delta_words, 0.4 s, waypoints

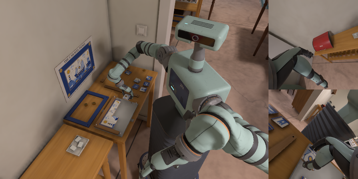R -47 1027 989, 1 100 1, 90 0 -43, 45, tips 14 9 105, 18 66 105, 3 66 105. L 68 517 219, 0 100 0, 95 0 31, 81, tips 13 10 103, 18 -89 104, 3 -90 105. Base. Camera 1092, 0 70 72, 100 0 0

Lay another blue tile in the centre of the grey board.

R left 39 near 103 ccw 3 close 15t500522497i500486497m500492498 L right 0
